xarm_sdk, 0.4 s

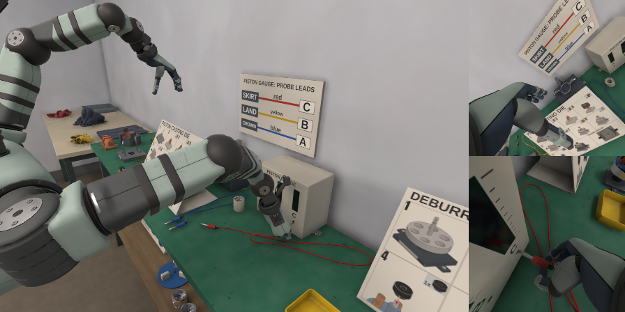R 643 -270 39, 53 32 -79, -26 -82 -51, 3, tips 14 28 90, 15 48 91, 5 38 52, -9 36 47. L 541 148 451, 0 0 -100, -100 0 0, 81, tips 13 10 103, 18 -89 104, 3 -89 105, -11 -90 102. Base. Camera 42 -616 570, 68 63 -38, 68 -74 0
right.set_servo_cartesian([643.5, -270.1, 39.2, -147.2, -20.6, -30.6])
right.set_gripper_position(27)
right.move_thumb(14.4, 27.6, 89.8)
right.move_index(15.4, 47.7, 91.4)
right.move_middle(5.4, 37.7, 52.3)
right.move_ring(-8.7, 36.2, 46.6)
left.set_servo_cartesian([541.1, 148.1, 450.7, 179.9, 0.0, -90.0])
left.set_gripper_position(850)
left.move_thumb(12.6, 10.3, 103.3)
left.move_index(17.7, -89.0, 104.3)
left.move_middle(3.4, -89.5, 105.3)
left.move_ring(-10.6, -90.1, 102.1)
base.move(0.0, 0.0, 0.0)

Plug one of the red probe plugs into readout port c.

right.set_servo_cartesian([649.0, -271.5, 39.5, -147.1, -20.8, -30.6])
right.set_gripper_position(0)
right.move_thumb(17.2, 43.7, 81.8)
right.move_index(18.9, 32.1, 81.0)
right.move_middle(5.5, 37.7, 52.5)
right.move_ring(-8.7, 35.7, 47.4)
left.set_servo_cartesian([542.6, 148.3, 450.0, 179.9, 0.0, -90.0])
